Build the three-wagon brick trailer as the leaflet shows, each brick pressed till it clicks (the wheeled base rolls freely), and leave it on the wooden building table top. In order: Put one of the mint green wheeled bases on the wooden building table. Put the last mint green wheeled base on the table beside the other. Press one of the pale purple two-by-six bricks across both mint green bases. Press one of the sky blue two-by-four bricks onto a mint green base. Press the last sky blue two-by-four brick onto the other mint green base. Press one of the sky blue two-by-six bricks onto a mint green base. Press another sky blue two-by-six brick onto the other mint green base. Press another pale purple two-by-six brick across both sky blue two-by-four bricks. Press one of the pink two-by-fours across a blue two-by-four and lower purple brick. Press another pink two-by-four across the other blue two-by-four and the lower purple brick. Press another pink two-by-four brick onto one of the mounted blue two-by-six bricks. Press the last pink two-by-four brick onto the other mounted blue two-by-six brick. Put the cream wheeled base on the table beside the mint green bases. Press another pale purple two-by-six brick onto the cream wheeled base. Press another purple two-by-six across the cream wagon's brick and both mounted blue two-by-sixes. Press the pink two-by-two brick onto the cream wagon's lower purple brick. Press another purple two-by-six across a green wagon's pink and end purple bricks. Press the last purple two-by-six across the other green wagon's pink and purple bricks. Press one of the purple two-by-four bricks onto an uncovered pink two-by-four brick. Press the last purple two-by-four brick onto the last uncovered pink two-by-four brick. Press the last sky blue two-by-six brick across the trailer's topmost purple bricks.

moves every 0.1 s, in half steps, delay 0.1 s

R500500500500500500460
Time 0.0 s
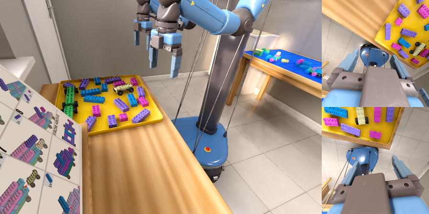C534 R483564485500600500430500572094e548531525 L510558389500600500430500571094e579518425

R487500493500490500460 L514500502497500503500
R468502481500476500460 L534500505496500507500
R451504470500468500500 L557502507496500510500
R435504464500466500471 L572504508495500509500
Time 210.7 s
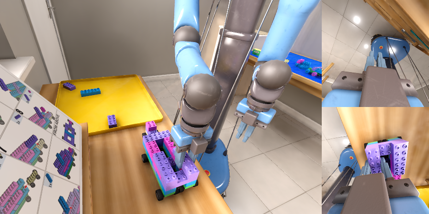C534 R529599325500600500408500461040e529533405 L581597351500600500427500568012e620559417

hold
R500494503
R500476503
R497458503500500500511
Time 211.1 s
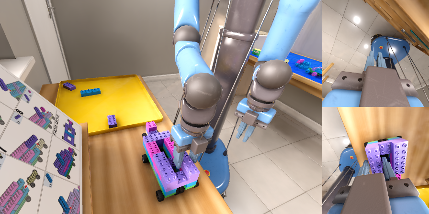C534 R529597325500600500408500461041e529533405 L581597351500600500427500568012e620559417

R479454518
R456458538500498500500
R437470556
R427482565500496500500
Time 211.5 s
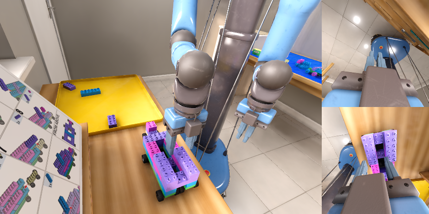C534 R518587334500600500408500460052e525540412 L581597351500600500427500568012e620559417

R423492570501494501500
R423496570503494500500
R423498570503492500500
R423502570500492500500
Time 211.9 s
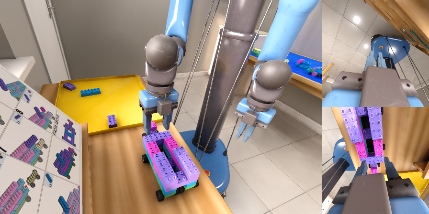C534 R501586350500600500411500455052e519547423 L581597351500600500427500568012e620559417

R423504570500492500500
R423504570501490501500
R423506570501488501500
R423508567501488501500
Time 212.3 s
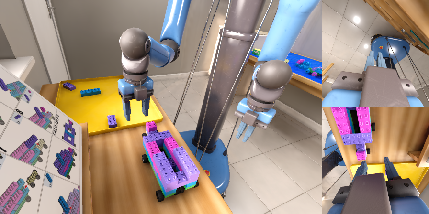C534 R486587363500600500414500448052e514552434 L580597351500600500427500568012e620559417

R424508565501488501500
R424508568500488500500
R424508568500488500500
R424510568501488501500
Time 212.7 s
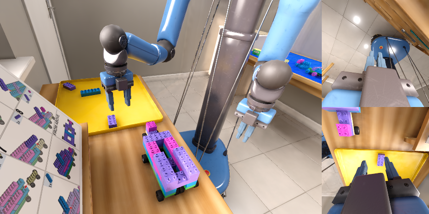C534 R468589378501600499420500441052e510555442 L581597351500600500427500568012e620559417

R424510568501486501500
R424510568501486501500
R424512565501488501500
R424512565501488501500
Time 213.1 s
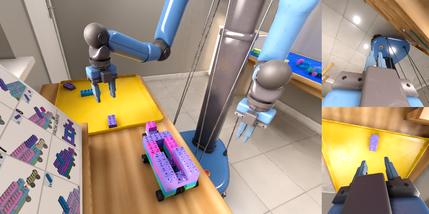C534 R451591393500600500426500433052e506555447 L581597351500600500427500568012e620559417

R425510567500486500500
R425512567500486500500
R423514567501488501500
R423514567501488501500
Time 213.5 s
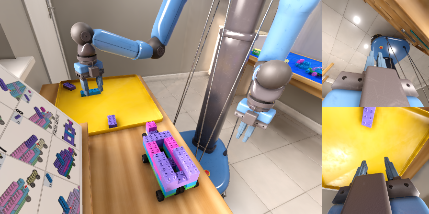C534 R434594408501600500434501425052e499554451 L581597351500600500427500568012e620559417

R425512567500488503500
R425512567500488503500
R424514565500490500500
R424516565500490500500
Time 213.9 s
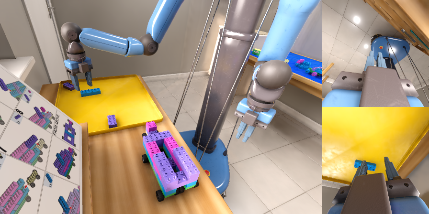C534 R415598425501600500441500419052e490551454 L581597351500600500427500568012e620559417

R425516567501490501500
R425516567501492501500
R425516564500494503500
R428516561500494503500
